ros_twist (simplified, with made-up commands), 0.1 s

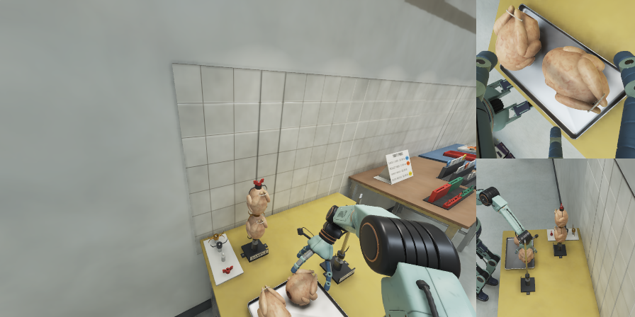R 506 -68 151, -22 47 -85, 35 -78 -52, 142, tips 0 -82 146, 71 41 147, -71 41 146. Base. Head 0 21. Camera 67 210 806, 93 0 -36, 0 -100 0

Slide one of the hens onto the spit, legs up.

twist: {linear: {x: -0.009, y: 0.011, z: -0.089}, angular: {x: 0.00, y: 0.00, z: 0.00}}
gripper: {position: 0.142}
thumb: {thumb_x: 0.000, thumb_y: 0.000, thumb_z: 0.000}
index: {index_x: 0.000, index_y: 0.000, index_z: 0.000}
middle: {middle_x: 0.000, middle_y: 0.000, middle_z: 0.000}
cmd_vel: {linear: {x: 0.000, y: 0.000}, angular: {z: 0.00}}
head: {pan: 0.00, tilt: 0.00}
